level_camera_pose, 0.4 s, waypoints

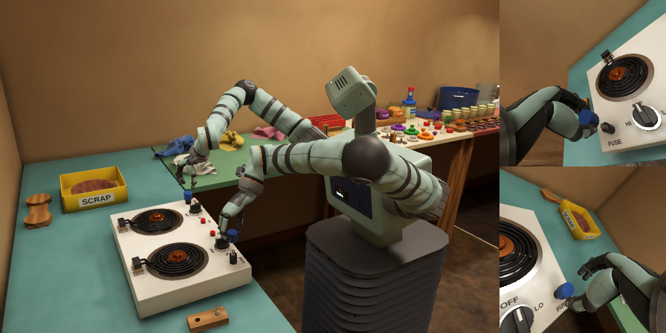R -205 526 1150, 0 100 0, -77 0 64, 42, tips 12 12 104, 20 66 105, 5 66 105. L -39 514 819, 0 100 0, 67 0 74, 20, tips 13 -23 104, 20 -56 105, 6 -56 105. Base. Camera 663, 0 37 93, 100 -1 0
R449632538500600500423500564042t500500500i500500500m500500500 L490628455500600500567500574020t500500500i500500500m500500500 B500500500

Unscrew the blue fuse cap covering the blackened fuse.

R449638538500600500423500564037t500503500i500497500m500497500 L490630455500600500556500583005t502483495i498509497m499509497
